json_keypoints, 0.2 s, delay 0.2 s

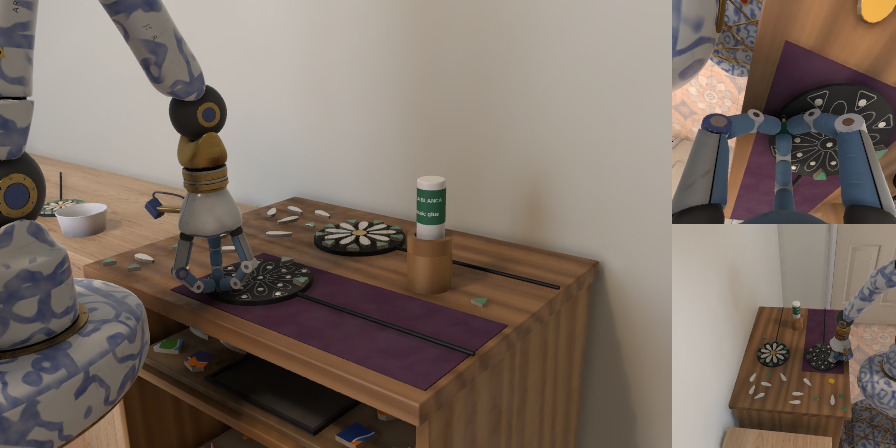R 319 -54 14, 2 -1 -100, 98 -17 2, 9, tips 0 -13 131, 11 6 132, -11 6 132. Base. Camera -233 -760 391, 72 62 -31, 65 -76 -3
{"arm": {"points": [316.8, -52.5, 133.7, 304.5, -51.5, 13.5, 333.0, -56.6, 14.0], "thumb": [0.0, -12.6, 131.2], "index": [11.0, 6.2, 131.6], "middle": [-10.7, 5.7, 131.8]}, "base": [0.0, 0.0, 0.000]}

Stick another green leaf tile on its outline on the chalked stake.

{"arm": {"points": [316.9, -52.1, 128.5, 309.0, -52.3, 8.4, 328.7, -55.8, 8.7], "thumb": [0.0, -8.1, 128.5], "index": [2.9, 1.9, 126.0], "middle": [-2.4, 1.4, 126.3]}, "base": [0.1, 0.1, 0.000]}
